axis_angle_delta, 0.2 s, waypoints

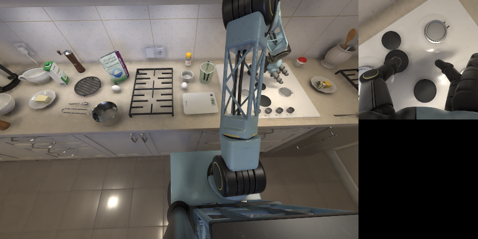R 734 -442 58, 37 -35 -86, -64 -76 3, 87, tips 0 -56 176, 30 124 157, 0 54 178, -30 124 157. Base. Camera 6 199 713, 49 -2 -87, -5 -100 0

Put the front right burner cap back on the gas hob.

position: 3.7 4.3 0.0; rotation: -0.01 0.01 1.00 4.0; gripper: 8.8; thumb: 0.0 0.0 0.0; index: 0.0 0.0 0.0; middle: 0.0 0.0 0.0; ring: 0.0 0.0 0.0
